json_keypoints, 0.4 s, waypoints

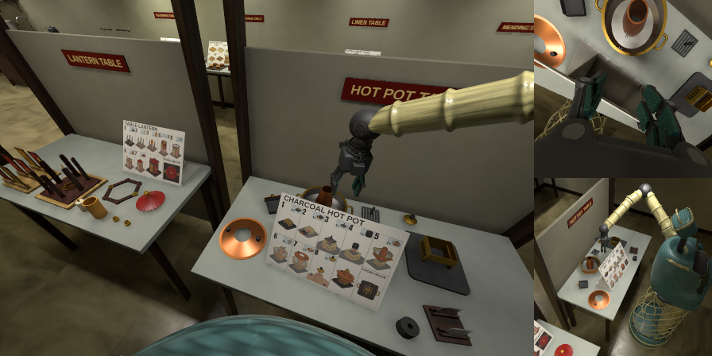R 682 -84 321, -1 0 -100, 20 -98 0, 62. Base. Camera 130 24 812, 71 22 -67, 29 -96 0
{"arm": {"points": [683.3, -84.1, 440.9, 674.0, -44.1, 321.0, 690.2, -124.4, 320.9]}, "base": [0.0, 0.0, 0.000]}

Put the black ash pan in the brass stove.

{"arm": {"points": [746.2, 24.3, 356.9, 733.4, 63.5, 237.1, 757.9, -14.0, 236.7]}}
